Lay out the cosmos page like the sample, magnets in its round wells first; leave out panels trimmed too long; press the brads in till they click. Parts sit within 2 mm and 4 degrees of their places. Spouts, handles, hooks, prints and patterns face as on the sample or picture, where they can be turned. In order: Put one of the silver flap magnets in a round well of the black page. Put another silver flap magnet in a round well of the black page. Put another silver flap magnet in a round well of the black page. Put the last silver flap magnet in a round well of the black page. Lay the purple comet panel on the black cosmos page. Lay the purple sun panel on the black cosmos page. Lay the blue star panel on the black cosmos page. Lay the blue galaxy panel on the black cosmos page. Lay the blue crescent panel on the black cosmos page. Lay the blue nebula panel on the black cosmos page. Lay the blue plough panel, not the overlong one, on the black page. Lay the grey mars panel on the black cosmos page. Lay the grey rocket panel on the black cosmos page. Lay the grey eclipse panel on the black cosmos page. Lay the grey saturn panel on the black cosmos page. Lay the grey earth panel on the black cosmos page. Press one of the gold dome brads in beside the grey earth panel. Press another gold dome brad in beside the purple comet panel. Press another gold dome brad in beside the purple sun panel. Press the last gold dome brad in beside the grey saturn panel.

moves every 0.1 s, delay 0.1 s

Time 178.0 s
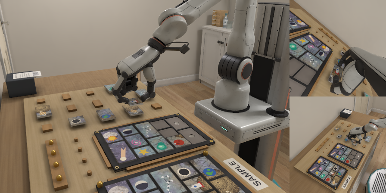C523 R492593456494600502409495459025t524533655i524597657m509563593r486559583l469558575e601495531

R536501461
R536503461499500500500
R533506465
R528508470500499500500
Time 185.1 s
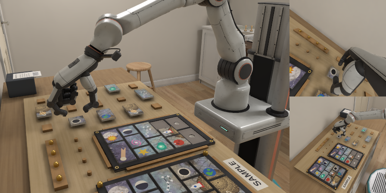C523 R443598446500600500409500459029t523531656i523602658m509562605r486557594l470556585e560506509

hold
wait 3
R501508501
R502517500
R501517500
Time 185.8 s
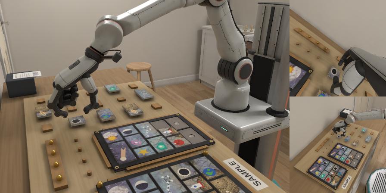C523 R443600446500600500409500459029t523531656i523602658m509562605r486557594l470556585e560506509

R501510500499501500500
R501503501
R501502501500500500500
hold
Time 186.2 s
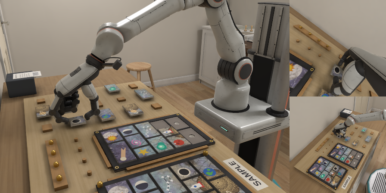C523 R444604445500600500408500460029t523531656i523602658m509562605r486557594l470556585e559507508

hold
Rt501503498i501498498
Rt501505498i501495498
Rt501504499
Rt500505500i500495500
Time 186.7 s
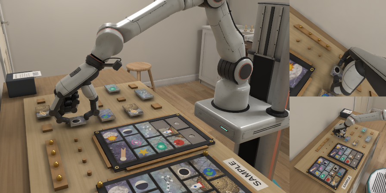C523 R444605445500600500409500459024t524535654i524599656m509562605r486557594l470556585e559507508

Rt500502500i500499500
Rt500504499i500497499m500500497r500501497l501500497
Rm500500495r500500496
Ri501496498r500500496l501501496
Rm500500495r500500496l501501496
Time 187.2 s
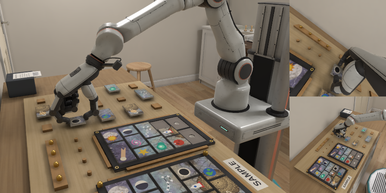C523 R444605445500600500409500459024t523535655i523599657m509562601r486557590l470556582e559507508

Rm500500496r500501496
Rm500500496r500501496l500501497
R501498501m500501496r500501496l500501497
R501494501
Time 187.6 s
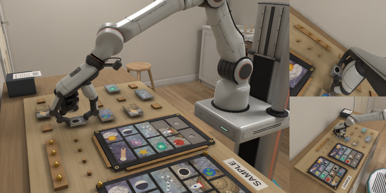C523 R444605445500600500409500459024t523535655i524599656m509562596r486558585l470557578e559507508

R502488501m500501498r500502498l500501498
R510481500
R522477499
R538481498500500501500
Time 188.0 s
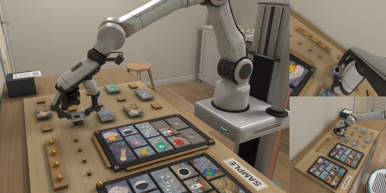C523 R446599445500600500409500459025t523535655i524599656m509563593r486559583l469559575e561506509

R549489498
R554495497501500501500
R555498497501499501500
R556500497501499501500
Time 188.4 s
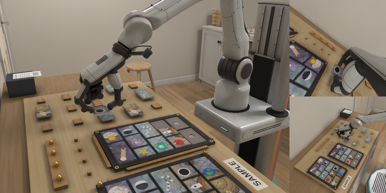C523 R467595444497600500409497460025t523535655i524599656m509563593r486560583l469559575e577499515

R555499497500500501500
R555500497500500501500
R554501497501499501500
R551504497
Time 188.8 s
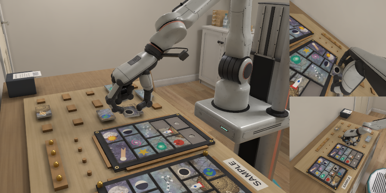C523 R491595442493600500409494459022t524537655i524597656m509563593r486560583l469559575e593495524

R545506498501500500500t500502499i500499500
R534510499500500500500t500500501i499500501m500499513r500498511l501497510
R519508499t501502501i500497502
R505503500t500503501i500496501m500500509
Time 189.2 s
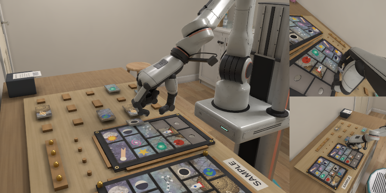C523 R508598442491600500409492459018t524539654i524595656m509562601r486558590l470556581e601495532

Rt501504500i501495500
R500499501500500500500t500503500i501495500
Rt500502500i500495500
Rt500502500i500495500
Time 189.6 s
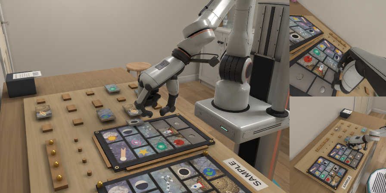C523 R508598441491600501409492459011t524543655i525589657m509562605r486558594l470556585e601495533

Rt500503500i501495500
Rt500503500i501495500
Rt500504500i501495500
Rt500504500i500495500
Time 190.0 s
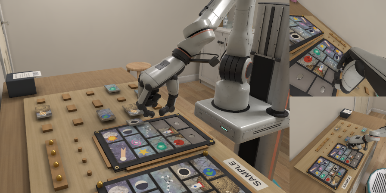C523 R508598441491600501409492459005t524546655i526583657m509562605r486558594l470556585e601495533

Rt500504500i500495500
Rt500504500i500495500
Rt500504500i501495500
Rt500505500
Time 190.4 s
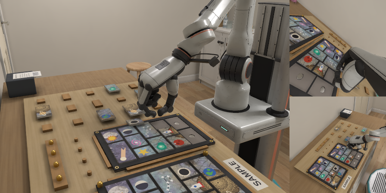C523 R508598441491600501409492459000t524551655i526577657m509562605r486558594l470556585e601495533

R498498501t500505499
R496494502t500502499i499502499
R486494504498501499500t500495499i499509499
R473496506496502496500t500489500i498514499
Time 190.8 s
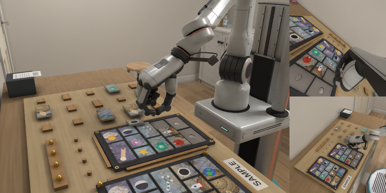C523 R507597442492600500409492459000t524555654i526576657m509562606r486558594l470556585e601495533

R467499508494504493500t500485500i498516500
R469500508491506491500t499484501i498516500
R476500507491506491500t499486503i498513502
R482501506492505493500t499492501
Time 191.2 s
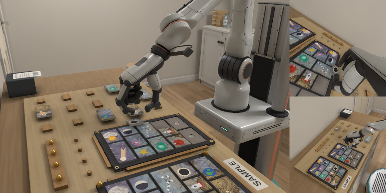C523 R494597444503599490406499465021t524537655i524597656m509562606r486558594l470556585e597495528

R490502504495503497500i499503501
R496502502t500499500
hold
R500500501500500500500
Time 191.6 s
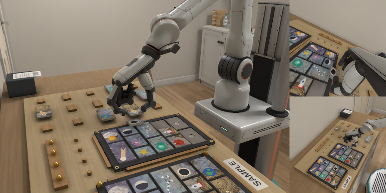C523 R491598445507598484405502469029t523531656i523602658m509562606r486558594l470556585e593495525

hold
hold
hold
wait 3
R502509498
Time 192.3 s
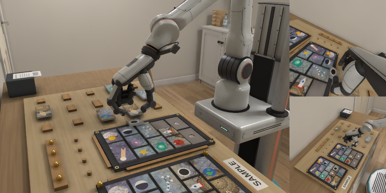C523 R491598445508598484405502469030t523531656i523602658m509562606r486558594l470556585e593495525

R503518496499501500500
R503518497
R502511500
R501505501499500500500
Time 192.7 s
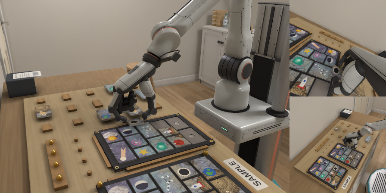C523 R491604443508598484405502469030t523531656i523602658m509562606r486558594l470556585e591495524

R500502501
hold
hold
Rt500503498i500498498
Rt501505498i501496498
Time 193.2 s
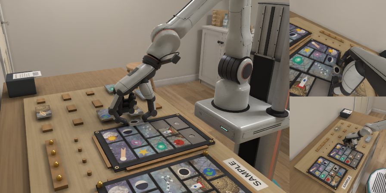C523 R491605443508598483405502469029t523531656i523602658m509562606r486558594l470556585e591495523

Ri501496499
Rt500504500i500495500
Rt500501500i500499500
Rt500504499i500497499m500500497r500500497l500500497
Rm500499495r500500496l501500496
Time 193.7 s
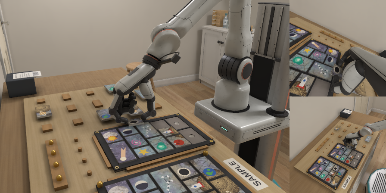C523 R491605443508598483405502469024t524535655i523598657m509562605r486558594l470556585e591495523

Rt500505499r500500496
Rm500500495r500500496l501501496
Rm500500495r500500496
Ri501496498m500500496r500501496l500501497
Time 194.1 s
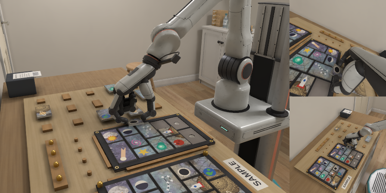C523 R491605443508598483405502469024t524535655i523599657m509562599r486557588l470556579e591495523

Rm500500496r499501496l500501497
hold
Rm500501497r499502498l500501498
R500501501
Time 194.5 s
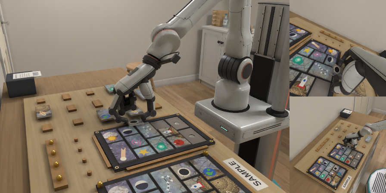C523 R491605443508598483405502469024t524535655i524599656m509562594r486558584l470558576e591495523

hold
hold
hold
R500495500
R502489500
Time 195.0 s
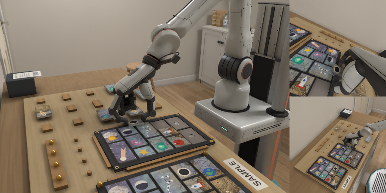C523 R491605443508598483405502469024t524535655i524599656m509562593r485560583l469558575e591495523

R510481499502499502500
R520479499504498504500
R532485497506496506500
R538496496507495506500
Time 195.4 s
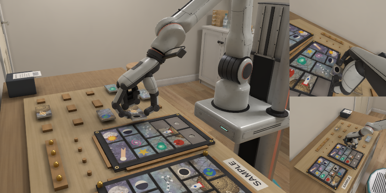C523 R495598443505599486405500468024t524535655i524599656m509562593r485560583l469558575e596495527

R535504495508495507500
R527509496508495507500
R517511497506496505500
R509511499504497503500
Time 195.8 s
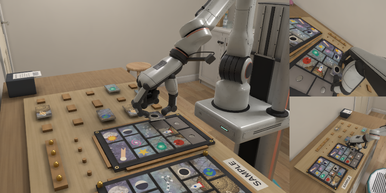C523 R509599442494600497408493461024t524535655i524599656m509562592r485560583l469558575e602495533

R503508500
R501504500501499500500
hold
hold
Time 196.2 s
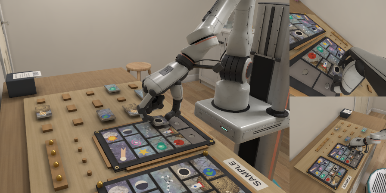C523 R511603442491600501409492458024t524535655i524599656m509562592r485560583l469558575e601495533

hold
hold
hold
hold
R501502501499500500500
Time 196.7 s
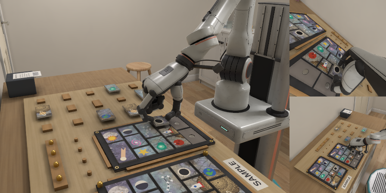C523 R511603441491600501409492458024t524535655i524599656m509562592r485560583l469558575e601495532

R502505501
R501505501
R501503501
R502501501
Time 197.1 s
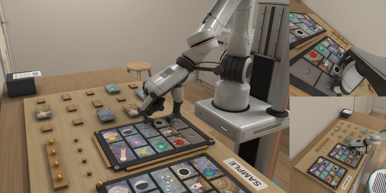C523 R512604441491600500409492458024t524535655i524599656m509562592r485560583l469558575e601495532

R503501500t500503499i500497500
Rt500501500i500499500
Rt500499500i500501500
Rt500498500
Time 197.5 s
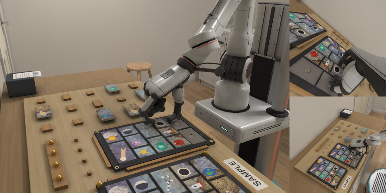C523 R512605441491600500409492458024t524535655i524599657m509562592r485560583l469558575e601495532

Ri500502500
Rt500498500i500501500m500499505r500498504l501498503
Rm500500508r500498507l501498505
Rm500500509l500500504
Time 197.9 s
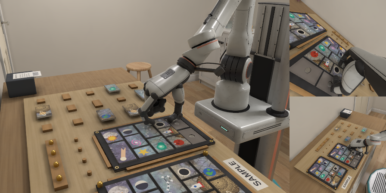C523 R512605441491600500409492458027t524533655i524601656m509562596r486558585l469557577e601495532

Rm500500507r500499506l500500504
Rt500500499r500500503
Rm500500502r500500503l500500502
R500498501m500500501l501500502
R500495501
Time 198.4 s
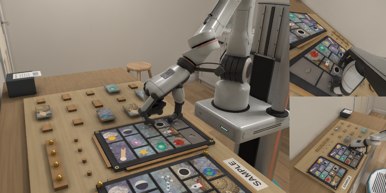C523 R512605441491600500409492458027t524533655i524601656m509562604r486557592l469556582e601495532

R499490501t499498501i499501501l501499501
R497482504500500499500t499498502l500499501
R493476508
R484477517500500499500
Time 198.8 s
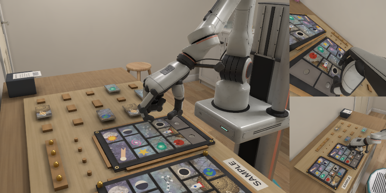C523 R512601442492600500409493458029t523531655i523601657m509562605r486557594l470556584e602495534

R476483526500500498500
R471491531500500497500
R470496533500500498500
R472499531501500498500
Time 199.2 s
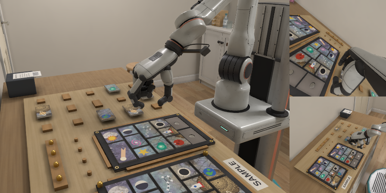C523 R503593451495600500409495458030t523531656i523601657m509562605r486557594l469555585e605496535

R475499527501501498500
R480500522500501498500
R484500518
R488499513501500500500
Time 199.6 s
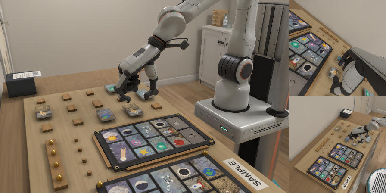C523 R492593463499600500409499459030t523531656i523601657m509562605r486557594l469555585e604495532

R492500509501500499500
R496500505
R498499503
hold
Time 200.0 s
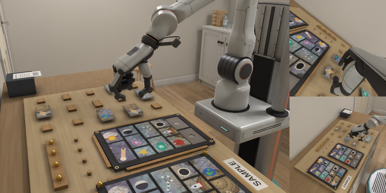C523 R488593467501600500409501459030t523531656i523601657m509562605r486557594l469555585e602495531

R500499501
hold
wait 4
R501508500
R501517499
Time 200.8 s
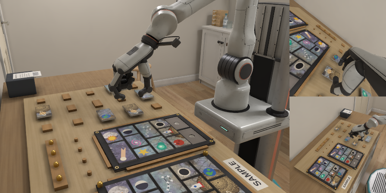C523 R488593467500600500409500459030t523531656i523601657m509562605r486557594l469555585e602495531

R502522499
R502520499
R501516500
R501510500
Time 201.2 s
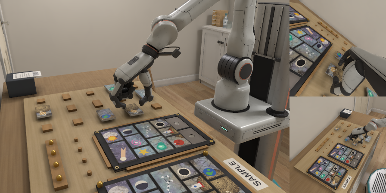C523 R489602466500600500409501459030t523531656i523601657m509562605r486557594l469555585e599495529

R500505501
R500502501
hold
hold
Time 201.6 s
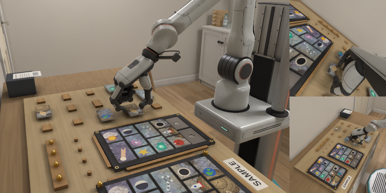C523 R489605466500600500409500459030t523531656i523601657m509562605r486557594l469555585e598495529

hold
Rt501505498i501496499
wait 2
Ri500498500
Rt500503499i500497499m500500499r500500499l501500499
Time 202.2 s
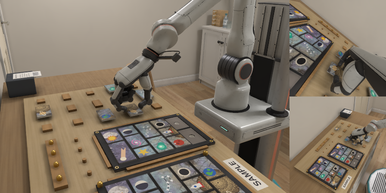C523 R489605466500600500409500459024t524535655i524598657m509562605r486557594l469555585e598495529

Rt500504499i500496498m500500496r500500496l501501496
Rm500500495
Rm500500495r500500496l501501496
Rm500500496r500500496l501501497
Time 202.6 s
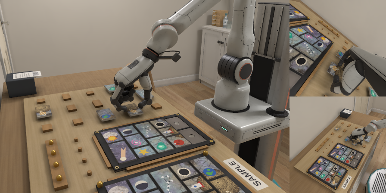C523 R489605466500600500409500459024t524534655i524598656m509562601r486557590l470556581e598495529

Rm500500496r500501496l500501497
Rm500500496r500501496l500501497
R500497500
R500492500m500501497r500501497l500500498
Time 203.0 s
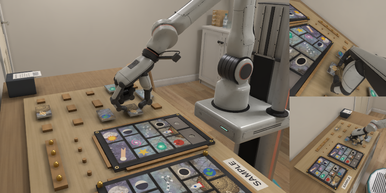C523 R489605466500600500409500459024t524534655i524598656m509562596r486558586l470558577e598495529

R504486497
R510479492500500501500
R519479483
R529486474500500501500
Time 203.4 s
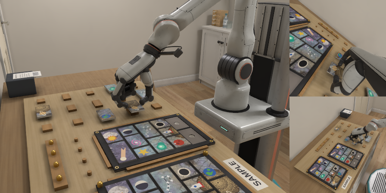C523 R491599465500600500409500459025t524534655i524598656m509563593r486559583l469558575e601495531

R536493468
R538497466500500501500
R538499466500500501500
R538501466499499501500
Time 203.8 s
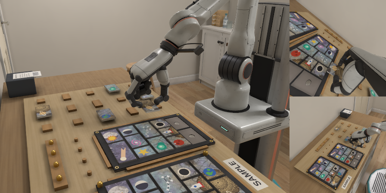C523 R504595452497600501409498459025t524534655i524598656m509563593r486559583l469558575e605496535

R537501466499499501500
R537501467
R536503467499499500500
R533505471499499501500
